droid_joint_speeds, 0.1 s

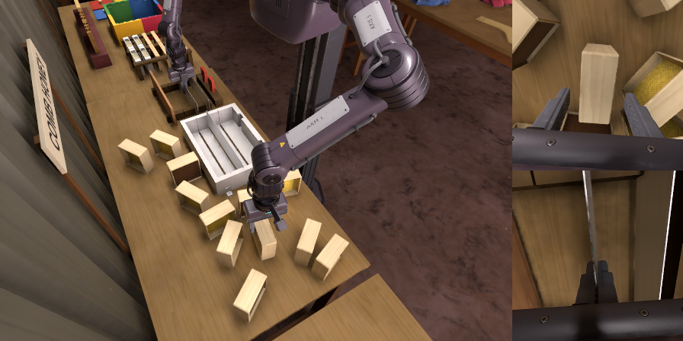R joints 59 73 -122 91 -28 -9 22, 278 -439 52, 0 0 -100, -99 11 0, 1. L joints 78 61 -120 89 -49 -5 9, 420 381 137, 1 0 -100, 95 -31 0, 65. Torso joints 930. Base. Camera 683 703 908, -37 -51 -78, -82 58 1

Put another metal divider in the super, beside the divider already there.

[0.16, 0.25, 0.06, 0.28, -0.21, -0.08, -0.06, 1.00, 0.00, 0.01, 0.00, 0.00, 0.00, 0.00, 0.00, 0.41, 0.001, 0.000, 0.000, 0.00]
